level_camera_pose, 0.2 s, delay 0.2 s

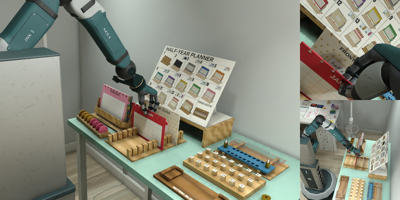R 14 462 1133, 5 100 4, 77 -7 63, 8, tips 15 36 124, 21 59 125, 4 59 125. Base. Camera 603, 2 34 94, 100 -5 0
R504615533505600504577493563008t500500500i500500500m500500500 B500500500

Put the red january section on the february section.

R504615533505600505577493563000t500504500i500493500m500494501
